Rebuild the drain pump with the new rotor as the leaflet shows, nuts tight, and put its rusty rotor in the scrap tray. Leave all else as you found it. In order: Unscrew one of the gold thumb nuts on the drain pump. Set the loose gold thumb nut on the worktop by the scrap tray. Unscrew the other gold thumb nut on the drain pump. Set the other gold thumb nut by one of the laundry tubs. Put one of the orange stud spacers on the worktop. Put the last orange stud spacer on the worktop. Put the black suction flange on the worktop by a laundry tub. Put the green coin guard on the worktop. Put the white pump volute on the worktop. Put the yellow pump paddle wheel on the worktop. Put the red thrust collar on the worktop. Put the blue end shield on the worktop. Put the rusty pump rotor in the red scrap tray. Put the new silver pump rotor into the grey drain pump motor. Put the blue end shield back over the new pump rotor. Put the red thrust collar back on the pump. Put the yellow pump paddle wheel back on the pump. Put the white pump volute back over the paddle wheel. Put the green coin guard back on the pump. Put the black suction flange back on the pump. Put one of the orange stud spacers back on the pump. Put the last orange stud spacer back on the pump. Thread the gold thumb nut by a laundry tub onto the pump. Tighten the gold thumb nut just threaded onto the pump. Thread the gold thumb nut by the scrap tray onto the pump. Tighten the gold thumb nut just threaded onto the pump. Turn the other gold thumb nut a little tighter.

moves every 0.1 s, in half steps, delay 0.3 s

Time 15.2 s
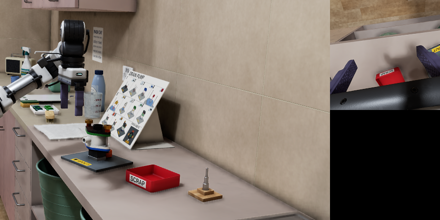C510 R435570606500600501449499586110e406544683

hold
B501498500
B502493500
B504487500
B505480500
B507474500
B509469500
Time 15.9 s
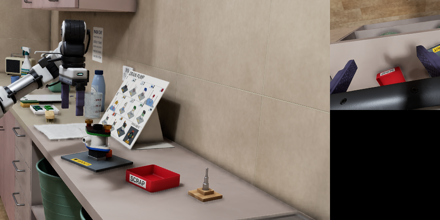C510 R437570605500600501449499586110e407544682

B510465500
B511462500
B511461499
B511460499
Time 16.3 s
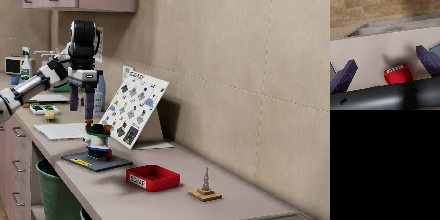C510 R446570596500600501449499586110e415544675

B511460500
B511462500
B511465500
B509468500
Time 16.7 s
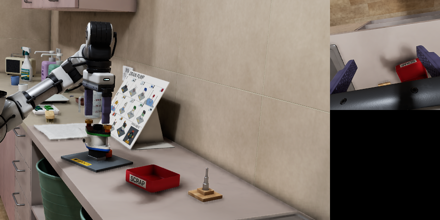C510 R459570583500600501449499586110e428544663

B508473500
B506479500
B504485500
B502491500
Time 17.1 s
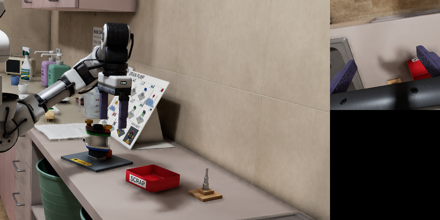C510 R470570573500600501449499586110e440544651

hold
hold
hold
hold
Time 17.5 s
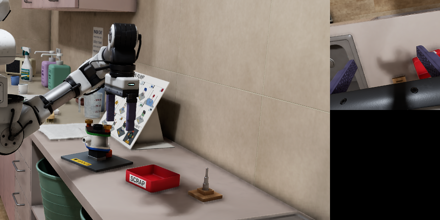C510 R475570568500600501449499586110e445544646

hold
R498502515500494500500
R493504537498488499500
R489506563498480499500
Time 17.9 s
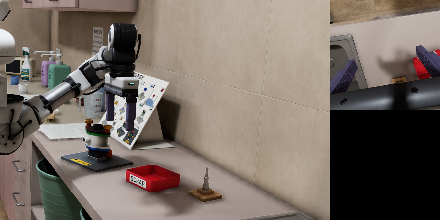C510 R474570569500600501449499586110e445544646

R486510582500474500500
R483512595500468502500
R481512604500466502500e406508563
R481512606500466500500e390496556
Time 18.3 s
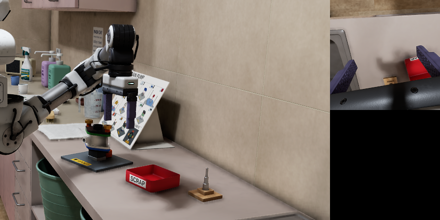C510 R473571578501600500439501580110e440546653

R479512604502466500500e399506548
R481512604502466500500e398504536
R483512605500466502500e393496527
R481512606500466502500e404506522
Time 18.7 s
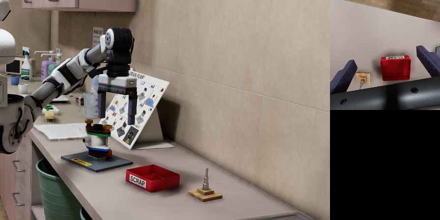C510 R468574601500600499421501562110e421549666

R481512606500466500500e416514517
R481512606500466500500e408496504
R481512604502466500500e415492499
R481512604502466500500e432506501
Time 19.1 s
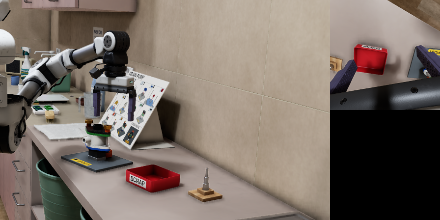C510 R464576624500600500408500539110e399550673

R481512606500466500500
R481514606500466500500
R481512604502466500500e452496491
R483510595502468501500e454476483
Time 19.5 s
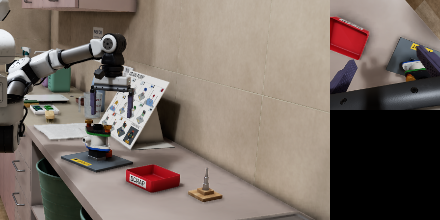C510 R460579646500600499401500515110e382551674

R484508584502472501500e468484487
R489508563500480500500e483500496
R493506539500488500500
R496502517502494500500
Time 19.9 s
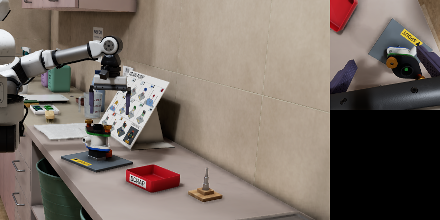C510 R456582668500600500401500490110e371551672

R499500504
hold
hold
R500514506500500500460
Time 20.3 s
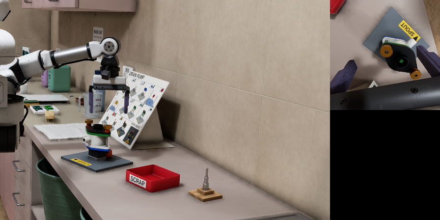C510 R454583675500600500402500481110e369551672

R498528515500500500460
R496532517500500500460
R497528513
R498516507
R499506502500500500460
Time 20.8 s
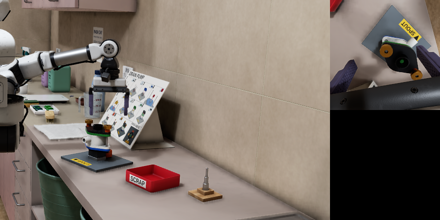C510 R454585677500600500402500481110e368553672

R500500500500500500460
R500500500500500500473
hold
hold
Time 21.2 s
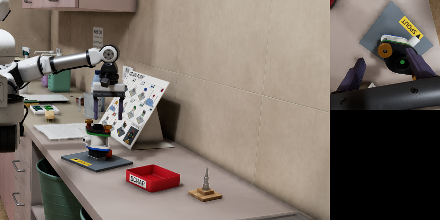C510 R453589679500600500402500482067e367555673

R501512496
R500526494
R501530496
R500526498500506500497
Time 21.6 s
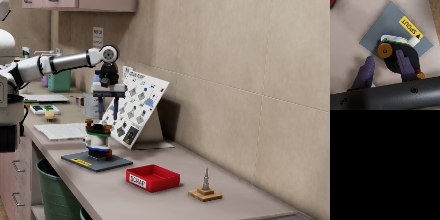C510 R453589679500600500402500482040e367555673

R500518500500540500500e499512504
R500508500500578500500e498498499
R500502500500594500500e500504502
R500502500502596500500e500502500
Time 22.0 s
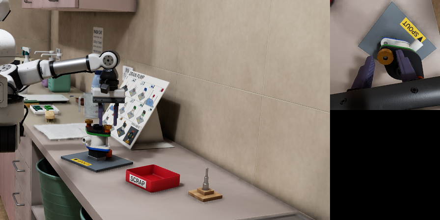C510 R454595678500600500401500483040e366558674

R500502500502598500500e500500500
R500502500500598500500
R500502500500598500500
R500504500502592500463e505514505
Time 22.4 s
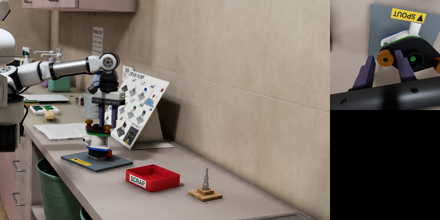C510 R454596678500600500411500546037e366559674

R500502500502556500500
R500502498500520500500
R500502500
hold
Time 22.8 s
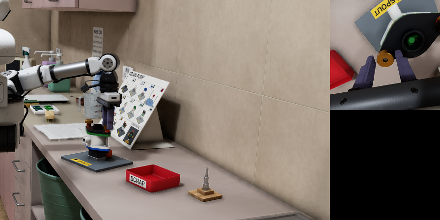C510 R454597678500600500463500593037e367562675

hold
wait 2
R501502498500478500500
R501502498498456500500e496478493
R500502498498446500500
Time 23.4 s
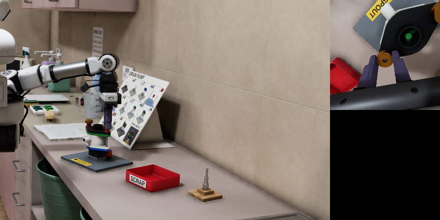C510 R453597678501600500472500596027e367562675

R500502498498440500500
R500502498498422500500
R500502498498402500500
R500502498498392500500
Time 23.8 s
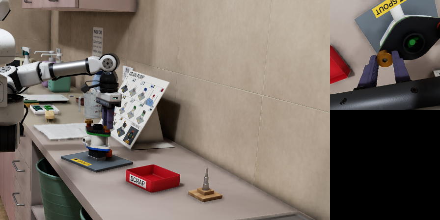C510 R454597678500600501444500583026e366559674

R500502498498388499500
R501502498498388499500e499488494
R501502498498390499500e500498498
R501502498498390499500e499506502
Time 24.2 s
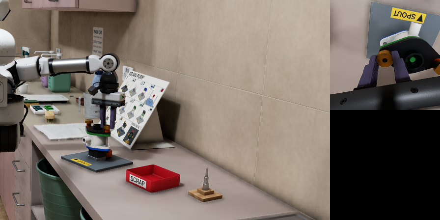C510 R453597678500600501403500525026e365552672

R501502498498388499500e498502500
R501502498497388497500e496504501
R501502498497390497500e496500499
R501500498500390498500e499506502
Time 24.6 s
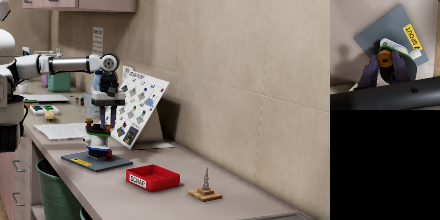C510 R453597678499600501415500447026e365550670

R501500498500388498500e498502500
R501500498500388498500e498504500
R501500498500390498500e500498498
R501500498500390498500e498502500
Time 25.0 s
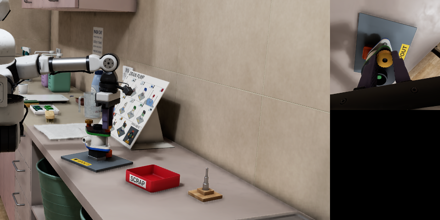C510 R453597678499600500481500402026e365550671

R502500500500388498500e498498499
R502500500500388498500e499506502
R502500500500390498500e498500500
R502500500500390498500e498502500
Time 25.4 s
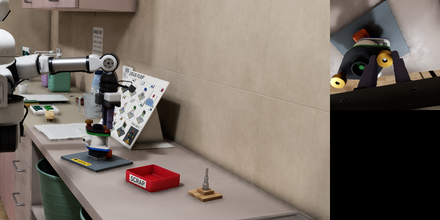C510 R453597678500600500559501419026e365550670

R502500500500390498500e498498499
R502500500500390498500e498504500
R502500500500390498500e498498499
R502500500500392498500e496504501
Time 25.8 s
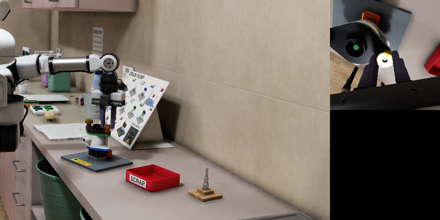C510 R453597678499600500599501489026e365550670

R500500500499392496500
R500500500499392496500e495492495
R500500500500398498510e498498499
R500500498500436498500
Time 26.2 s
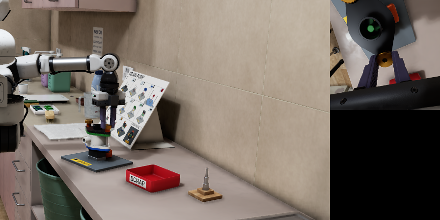C510 R453597678499600500576501565026e365550670

R500500498500476498500
hold
hold
hold
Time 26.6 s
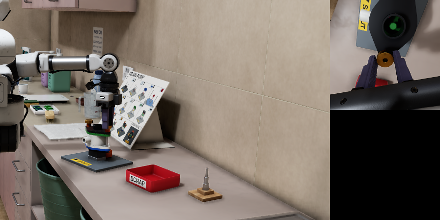C510 R453597678500600500527500596035e365548669

R500500500500546500500
R500500500500592500500
R502502501502608500500e507546521
R500502502502608500500
R500502500502610501500
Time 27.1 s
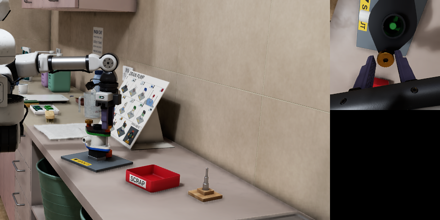C510 R453597678500600500539500592036e364549670

R500500498502610501500e506516507
R500500498500608500500e500506502
R500500500500608500500e498496499
R500500502500610500500e500496498
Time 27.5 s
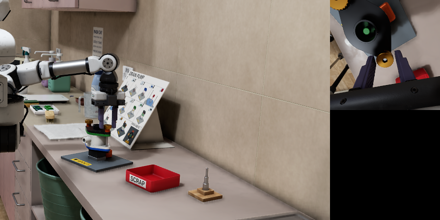C510 R454597678500600500594500534036e366558674

R500500500502610500500e502504501
R500500500502608500500e500500500
R500500500500608500500
R498500500500610500500e500496498
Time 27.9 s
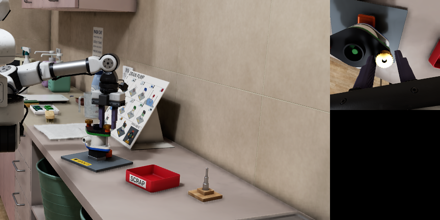C510 R454597678500600500589500455036e366558674

R500502500502610500500
R500500500502608500500e500496498
R502500500500608500500e502496500
R500500500500608500500e500492498
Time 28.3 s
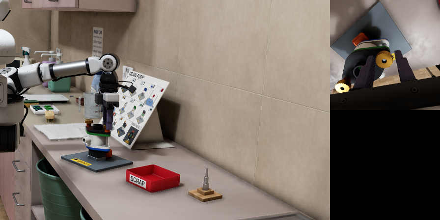C510 R454597678500600500528500404036e366559674

R500500500502610500500e500500500
R498500500502610500500e500502500
R500500500500610502500e500498500
R500500500500608502500
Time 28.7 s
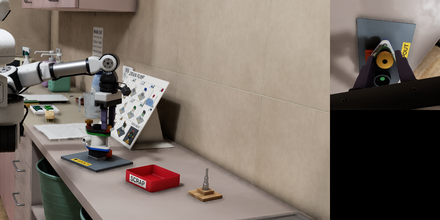C510 R454597678500600500449500414036e366559674

R500500500500608500500e498498499
R500502500500610500500e498498499
R500500500502610500500e500496498
R502500500502608500500e500500500
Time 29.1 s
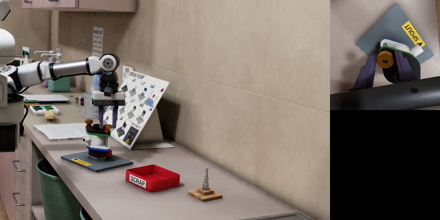C510 R453597678500600500402500479036e367560674

R500500500502608500500
R500500500500610500500e502502501
R500500500500602500464e500496498
R500500500502570500500
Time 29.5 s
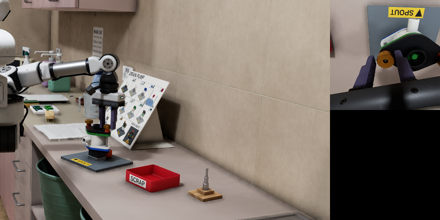C510 R454597678500600500418500557036e366559674

R500500500500534500500
R500500500500512502500
hold
hold
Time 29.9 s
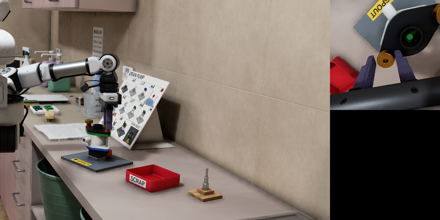C510 R454597678501600500474500596036e366561675

R500500498500500500500
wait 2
R500500498500454500500
R500500498500408500500
R500500498500390500500
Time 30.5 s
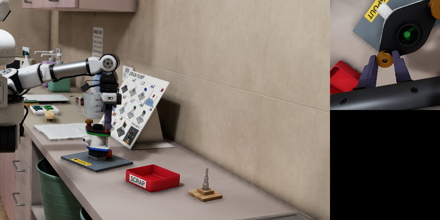C510 R454597678500600500479500598027e367561675

R500500498500388500500e491456482
R500500498498388500500
R500500498498388499500e496482493
R501500498498388499500e497492497
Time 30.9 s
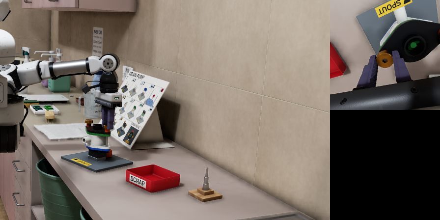C510 R454597678500600500432500574027e366556673

R501500498498388499500e499506502
R501500498500388498500
R501500498500390498500e498504500
R501500498500390498500e498502500
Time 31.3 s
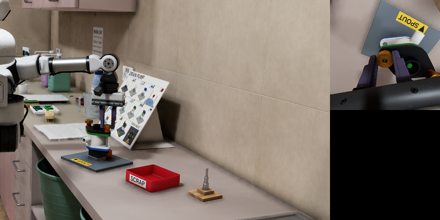C510 R453597678499600500400499499027e365550671

R501500498500388498500e497508503
R501500498500388498500
R501500498499388496500e496506501
R501500498500388498500e496504501
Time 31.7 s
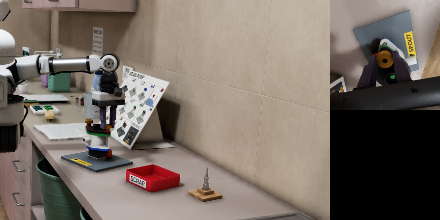C510 R453597678499600500433500426027e365550670

R501500498500390498500e499506502
R501500498500390498500e498498499
R501500498500388498500e500504502
R502500500500388498500e500496498
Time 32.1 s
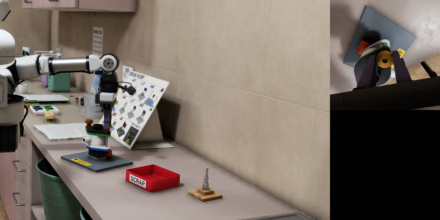C510 R453597678500600500510500400027e365550670

R502500500498388499500e500504502
R502500500498388499500e500498498
R502500500498390499500e499506502
R502500500500390498500e498498499
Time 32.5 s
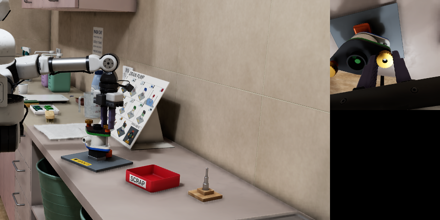C510 R453597678500600500580501440027e365550670

R502500500500390498500e498502500
R502500500500390498500e498498499
R500500500500390498500e496506501
R500500500500390498500e495496497
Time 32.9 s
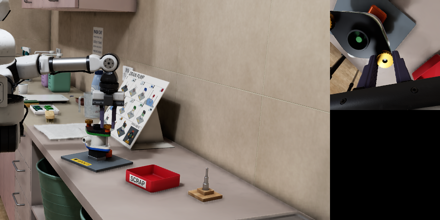C510 R453597678499600500598501518027e365550670

R500500500500396498510
R500500498500434498509
hold
hold
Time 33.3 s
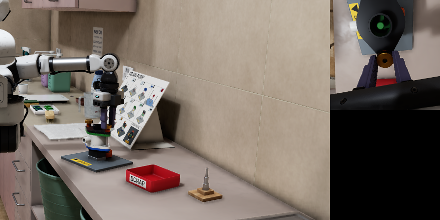C510 R453597678499600500553500585027e365549670

hold
hold
hold
hold
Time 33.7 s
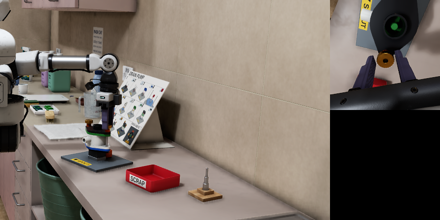C510 R453597678500600500526500596036e364546668

R500500500500544500500
R500500500502590500500
R502500501502608500500e505546521
R500500500500608502500
R500500500500608502500
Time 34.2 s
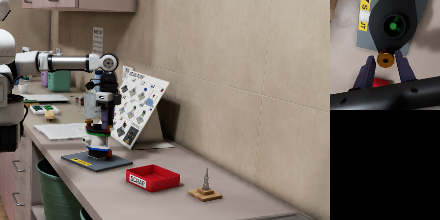C510 R453597678500600500539500592036e364548669

R500500500502610500500
R500500500500610500500e501514506
R500502500500608500500e500506502
R500500500502608500500e497492497
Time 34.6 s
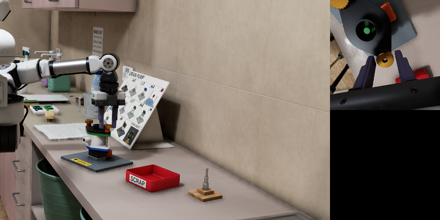C510 R453597678500600500593500535036e366556673

R500500500502608500500
R500500500500608500500e500498500
R500502500500610500500e500496498
R500498500502610500500e500502500
